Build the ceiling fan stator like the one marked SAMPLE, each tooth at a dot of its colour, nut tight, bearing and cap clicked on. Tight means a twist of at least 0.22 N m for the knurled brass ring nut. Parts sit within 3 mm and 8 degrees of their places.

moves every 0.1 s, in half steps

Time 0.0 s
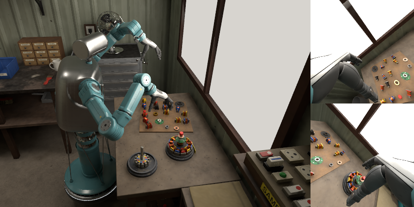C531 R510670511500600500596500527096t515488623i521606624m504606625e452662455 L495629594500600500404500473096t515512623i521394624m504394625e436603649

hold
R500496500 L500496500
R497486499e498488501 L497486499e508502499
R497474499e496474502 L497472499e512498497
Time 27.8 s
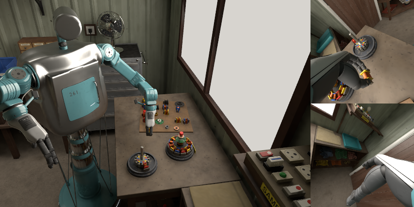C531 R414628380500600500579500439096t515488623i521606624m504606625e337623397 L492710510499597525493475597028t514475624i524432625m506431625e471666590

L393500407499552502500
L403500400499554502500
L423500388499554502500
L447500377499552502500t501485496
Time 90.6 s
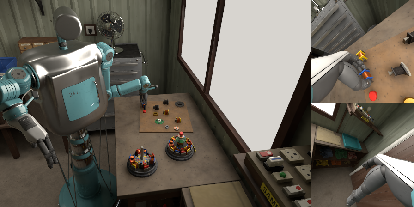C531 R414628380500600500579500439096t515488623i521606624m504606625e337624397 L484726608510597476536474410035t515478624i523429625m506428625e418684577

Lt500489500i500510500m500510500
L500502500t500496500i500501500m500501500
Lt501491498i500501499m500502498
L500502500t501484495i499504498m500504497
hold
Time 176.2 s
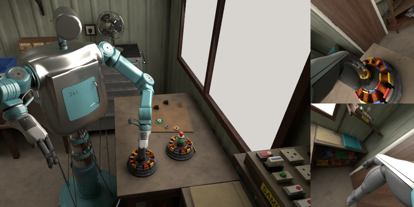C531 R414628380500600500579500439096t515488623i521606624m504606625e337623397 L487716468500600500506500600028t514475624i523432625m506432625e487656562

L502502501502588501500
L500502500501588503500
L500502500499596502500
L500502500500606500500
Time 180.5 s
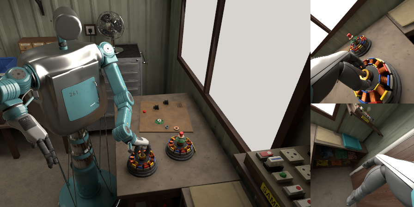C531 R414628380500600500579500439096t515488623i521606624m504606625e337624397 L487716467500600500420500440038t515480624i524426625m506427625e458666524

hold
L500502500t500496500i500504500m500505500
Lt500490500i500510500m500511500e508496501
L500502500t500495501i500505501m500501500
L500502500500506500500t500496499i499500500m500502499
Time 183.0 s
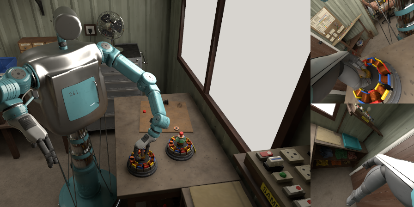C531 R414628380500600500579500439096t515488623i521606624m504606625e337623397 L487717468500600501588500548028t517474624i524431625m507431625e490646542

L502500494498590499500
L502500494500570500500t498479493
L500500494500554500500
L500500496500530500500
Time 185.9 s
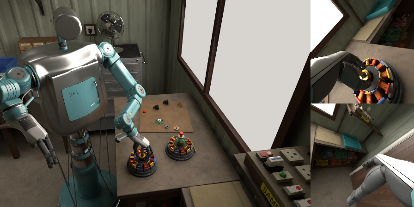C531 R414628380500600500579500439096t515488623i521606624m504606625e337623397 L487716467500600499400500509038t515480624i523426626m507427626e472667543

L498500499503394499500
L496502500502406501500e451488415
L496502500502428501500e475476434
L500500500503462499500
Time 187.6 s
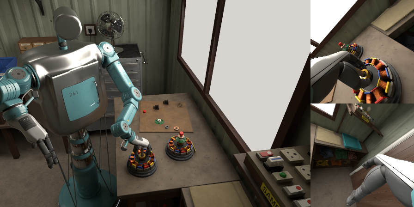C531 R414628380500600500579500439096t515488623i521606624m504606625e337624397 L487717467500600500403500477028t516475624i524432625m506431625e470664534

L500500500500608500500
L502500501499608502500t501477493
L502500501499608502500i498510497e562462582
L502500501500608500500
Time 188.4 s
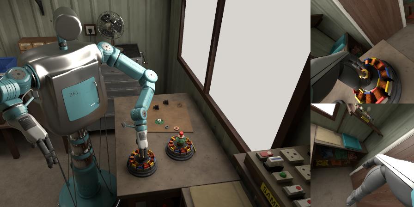C531 R414628380500600500579500439096t515488623i521606624m504606625e337624397 L486717468500600501476499597028t516475624i524433625m506432625e493648560

L504500500499574502500
L505500498499566502500
L507500499500562500500
L506500496500560500500
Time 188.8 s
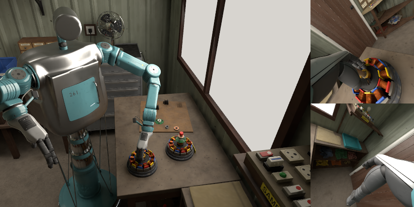C531 R413628380500600500579500439096t515488623i521606624m504606625e337624397 L487717468500600500527500596028t516475624i524432625m506432625e497639555

L506500496500566500500e483524467
L506500496500578500500t499477493e471538454
L506500496500590500500
L504500495500600500500
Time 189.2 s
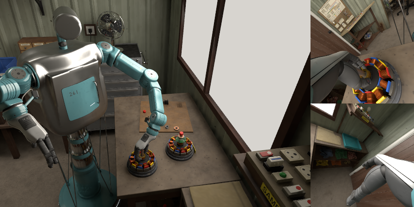C531 R413627381500600500579500439096t515488623i521606624m504606625e337623397 L487717468500600500574500567028t517474624i524432625m506432625e492644546

L504500495500600500500
L502500494500582500500t497478493i499512497m501510497
L502500494502564501500
L502500494502548501500
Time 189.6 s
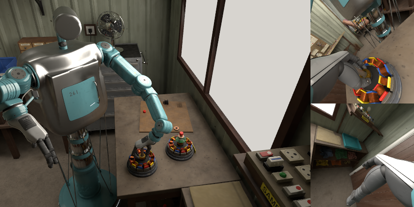C531 R414628381500600500579500439096t515488623i521606624m504606625e337623397 L487717468500600500599500512028t517474624i525432625m507431625e482642524

L500500496501528498500
hold
hold
hold
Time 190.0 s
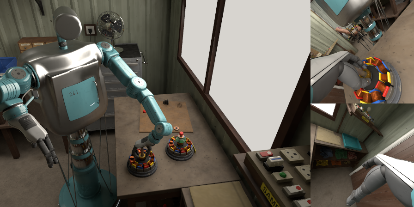C531 R414627381500600500579500439096t515488623i521606624m504606625e337623397 L487717468500600500600500500028t516474624i525432625m508431626e477641517

L500498496t498486496i498508498m499508497
L500498496500496500500t500497500i500502500m500502500
L500498496500476500500t500501500i500499500m500499500
L500498496500456500500t500501500i500499500m500499500
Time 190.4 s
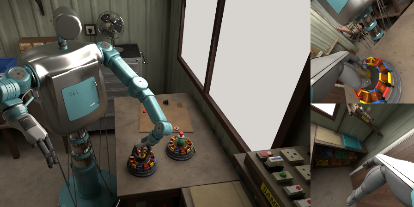C531 R413628380500600500579500439096t515488623i521606624m504606625e337623397 L487717467500600500600500506031t517475624i525430626m508429626e480642521

L501498498502440501500t500501500i500498500m500498500e554508585
L500500500502418501500t500502500i500498500m500498500
L499500502500400500500t500503500i500497500m500497500
L499498502497400501500
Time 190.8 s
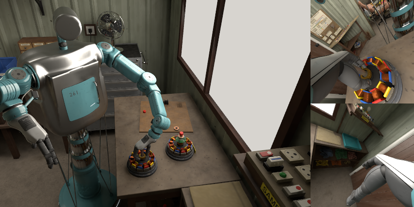C531 R414628380500600500579500439096t515488623i521606624m504606625e337624397 L488717467501600501581498559036t516478624i525427626m508427626e491644542

L499498502497410501500i499499500e526490580
L500500500499418502500t499501500
L498500499499426502500m499501500
L498500499499434502500e505500530
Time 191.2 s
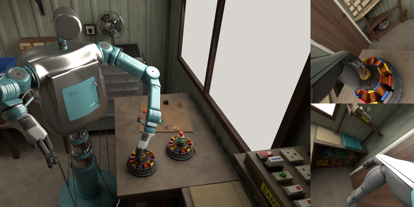C531 R414628380500600500579500439096t515488623i521606624m504606625e337623397 L487717468500600501532499595038t516479624i525426626m507426626e495641555

L498498499499436502500
L498500499500430500500
L499500497500422500500
L501500498499414497500
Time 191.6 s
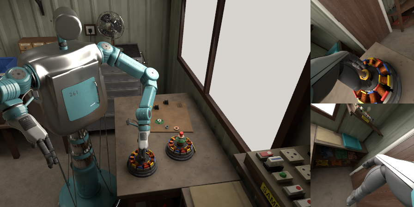C531 R414628380500600500579500439096t515488623i521606624m504606625e337624397 L487717467499600501482499598038t516479624i524426626m507427626e493648560

L503500499499402497500
L503500499499392497500
L501500498501388498500e446554441
L501500498501386498500
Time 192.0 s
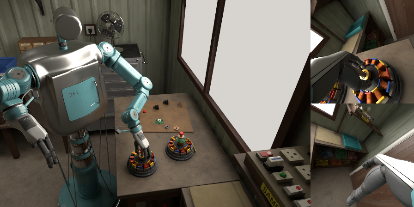C531 R414628380500600500579500439096t515488623i521606624m504606625e337624397 L487717467499600500419500559038t516479624i524426626m507427626e483661554

L501500498501384498500
L500502500503386499500e433522405
L500502500502386501500
L500500500502386501500
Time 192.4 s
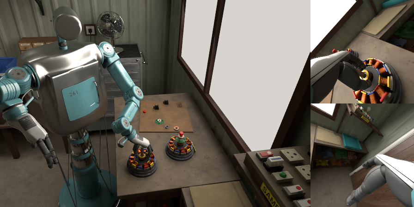C531 R414628380500600500579500439096t515488623i521606624m504606625e337623397 L488716467500600499402499479038t516480624i524426626m507427626e469666535

L496502500502386501500e455468399
L496502500503390499500e477440402
L500500500503404499500e487430415
L500498500502422501500e489434431
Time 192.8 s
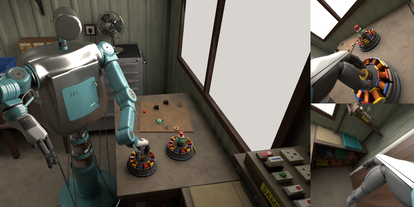C531 R414628380500600500579500439096t515488623i521606624m504606625e337623397 L487717467500600500446500416038t516480624i524426626m507427626e462656515

L499498502500456500500
L500498500500484500500
Lm500500499
L500500500
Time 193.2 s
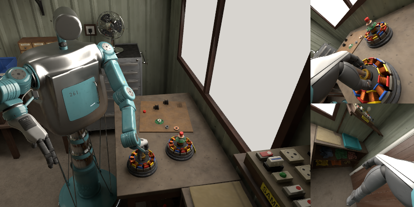C531 R414628380500600500579500439096t515488623i521606624m504606625e337624397 L487716467500600500464500407038t516480624i524426626m507427626e461651510

Lt500497500i499505500m500505500
Lt500491500i499507499m500510500
L500502500t499490500i500507499m500502500
Lt499496500i500501500m500498499
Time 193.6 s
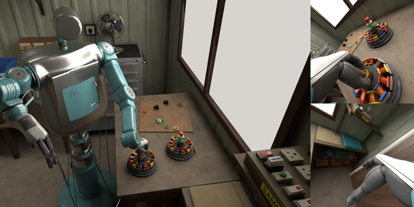C531 R414628380500600500579500439096t515488623i521606624m504606625e337624397 L487717467500600500464500407030t515475625i524431625m507429626e461651511

L499502497500508500500t500495498i499503499m500505498e510498506
L501502498500538500500t501488496i499508498m499511497e533508531
L500502500500570500500t501486496i499511498m499513497
L500502500500598500500t501484496i499511498
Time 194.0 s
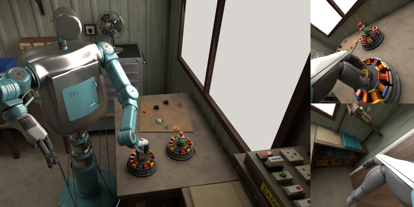C531 R414628380500600500579500439096t515488623i521606624m504606625e337624397 L487717467500600500441500419028t516474624i524432625m506430625e467653516

L500500500500612500500t501481494i499510497m500512496
L500502500499618502500t502478493i498510497m500512496e574496584
L500502500499618502500
L500500500500618500500e570468583
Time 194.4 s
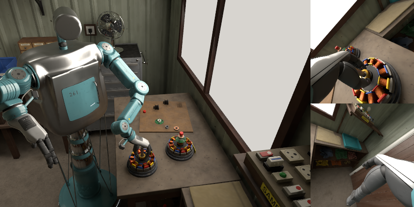C531 R414628380500600500579500439096t515488623i521606624m504606625e337624397 L487717467500600500400500491027t516474624i523433625m506431625e481653534

L502502501500618500500t501478493
L502502501499618502500e558452580
L504502502499618502500
L504502502499618502500e543440554
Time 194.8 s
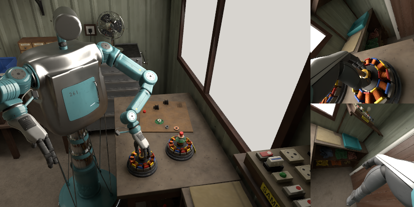C531 R414628380500600500579500439096t515488623i521606624m504606625e337623397 L487717467500600500429500571027t517474624i523433625m506431625e493644550

L502502501499616502500
L502502501499604502500
L504502500499582502500e518416462
L505500498500544500500t499478493
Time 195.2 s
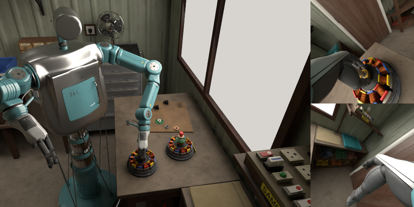C531 R414628380500600500579500439096t515488623i521606624m504606625e337624397 L486717468500600500497500600027t517474624i523433625m506431625e499628550

L505500498500514500500
L505500498
hold
Lt499484496i500507498m500508498
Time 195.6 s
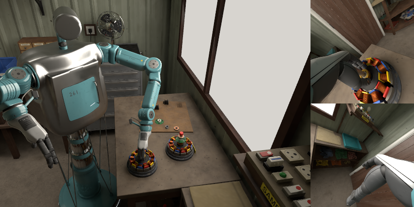C531 R414628380500600500579500439096t515488623i521606624m504606625e337623397 L487717468499600500503500600027t517474624i523432625m506431625e499625548

Lt499495499i500502499m500502499
L503498497500492500500t500501500i500499500m500499500
L501500498500462500500t500501500i499499500m500499500
L501500498501430498500t500501500i499498500m500498500e484578539
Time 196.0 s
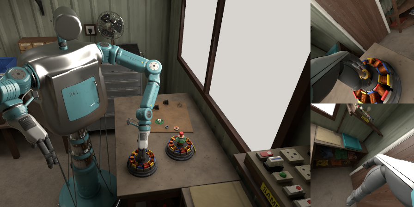C531 R414628380500600500579500439096t515488623i521606624m504606625e337623397 L486717468499600501485499599032t517477624i523431625m506429626e499630551

L503500499501402498500t500501500i500497500m500498500
L503498497499386497500t500502500i500497500m500497500e467572484
L502498496499382497500m500498500
L502498496499382497500t500502500e454554433
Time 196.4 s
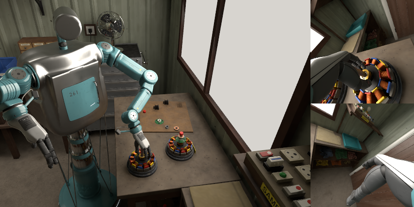C531 R414628380500600500579500439096t515488623i521606624m504606625e337624397 L487717467499600500418499557037t516479624i523428625m506427625e492645550

L499500497501380498500t500501500
L499500497501380498500
L496500498501382498500e432530414
L496500498500382500500
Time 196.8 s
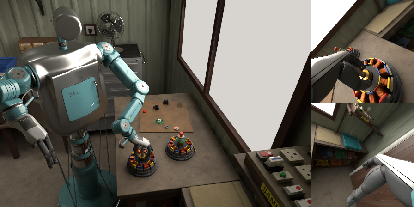C531 R414628380500600500579500439096t515488623i521606624m504606625e337623397 L487717467500600499404500473038t516480624i523427625m506427625e480655533

L499500497500382500500t499500500
L496502498502386501500e440478410
L496502500503398499500e457452415
L501498498501418498500m501500500e468448431
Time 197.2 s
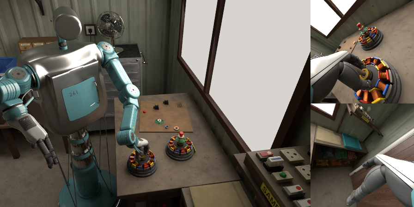C531 R414628380500600500579500439096t515488623i521606624m504606625e337623397 L487717467500600500452500412038t515480624i523427625m506427625e467651515

L503498499501454498500i501499500
hold
L502500501500498500500
hold
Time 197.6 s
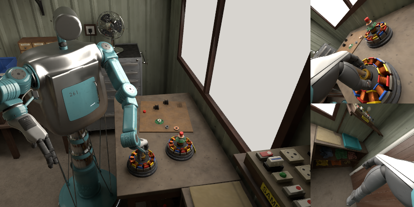C531 R414628380500600500579500439096t515488623i521606624m504606625e337624397 L487717467500600500464500407039t515480624i524426625m507426625e464647510

L500500500
hold
Lt500497500i500503500m500504500
L500502500t500491500i500508500m500509500
Lt500497500i500503500m500502500
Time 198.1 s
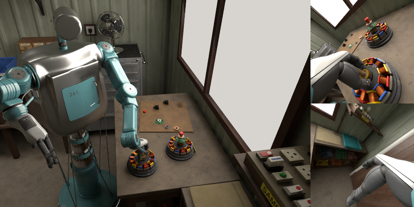C531 R414628380500600500579500439096t515488623i521606624m504606625e337624397 L487717467500600500464500407031t515476625i524431625m507429626e464647510

L500502500t500495499i499500500m499502499
L499502497500508500500t501487497i499503499m499506497e511494505
L500502500500538500500t501483495i499507498m499509496e534502527
L500500500500570500500t500489497i499506499m500507498
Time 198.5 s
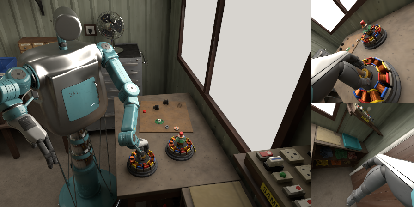C531 R414628380500600500579500439096t515488623i521606624m504606625e337624397 L487717467500600500447500415028t516473624i524430625m506429625e467647512

L502500501499596502500t500486496i499509498m500511497
L502500501499612502500t500483495i499510498e571492568
L502500501500618500500t501480494i499510497m500512496
L502500501500618500500t501478493
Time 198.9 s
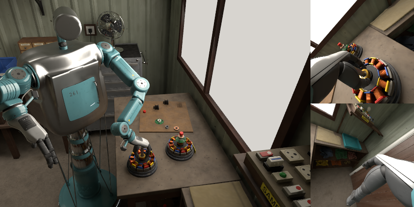C531 R414628380500600500579500439096t515488623i521606624m504606625e337624397 L487717467500600500402500480028t515474624i524432625m505431625e481646526

L502500501500618500500
L502500501499618502500i499509498
L504500500499618502500e552452573
L504500500500618500500
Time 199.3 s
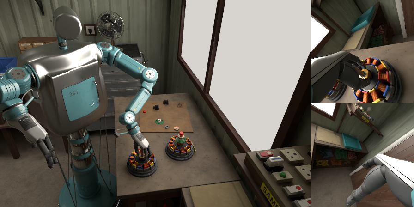C531 R414628380500600500579500439096t515488623i521606624m504606625e337623397 L486717467500600501422500562027t516474624i524432625m506431625e493638542

L504500500500618500500e536440549
L504500500499616502500
L503500497499604502500e516426487
L503500497497582501500
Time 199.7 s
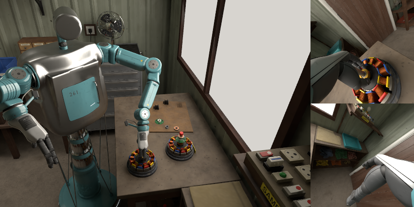C531 R414628380500600500579500439096t515488623i521606624m504606625e337624397 L487717468500600501490499599027t516474624i524432625m505431625e499625547

L506498496497546501500
hold
L504500495500502500500
hold
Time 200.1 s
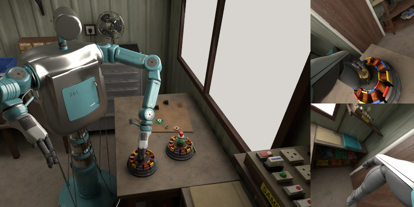C531 R414628380500600500579500439096t515488623i521606624m504606625e337624397 L487717468500600500503500600027t516474624i524432625m505431625e499619543

hold
L504498495t500485496i499507498m501508498
L503498497500494500500t500495499i500502500m500502500
L502498496500466500500t500501500i500499500m500499500e503538529
L502498496501432498500t500501500i500498500m499499500
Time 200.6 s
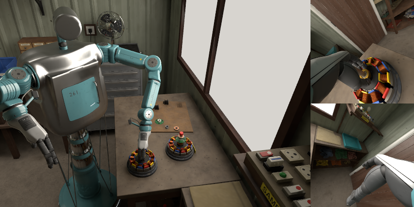C531 R414628380500600500579500439096t515488623i521606624m504606625e337624397 L487717468499600501494499600030t515476624i524431625m506430625e499622545

L503498499501404498500t500501500i500497500m500498500e489578528
L503498499498388499500t501501500i500497500m500497500
L500500496498382499500e467562460
L500500496501380498500i499500500m500499500
